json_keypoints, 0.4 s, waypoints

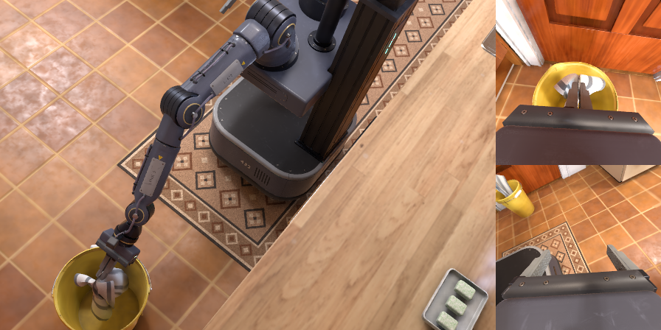R 424 -44 501, 16 72 -68, 93 -33 -13, 110. L 30 914 386, -3 75 -67, 100 4 1, 3. Camera -409 1146 1872, 20 -46 -86, -78 -61 14
{"right": {"points": [404.8, -130.3, 581.7, 363.4, -22.4, 509.3, 484.8, -65.6, 492.2]}, "left": {"points": [33.3, 824.5, 465.8, 41.4, 914.4, 385.9, 18.8, 913.4, 385.8]}}

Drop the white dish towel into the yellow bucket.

{"right": {"points": [404.8, -130.4, 581.6, 363.4, -22.4, 509.2, 484.9, -65.5, 492.2]}, "left": {"points": [32.7, 824.8, 466.4, 61.3, 915.2, 386.5, -1.3, 913.0, 386.1]}}
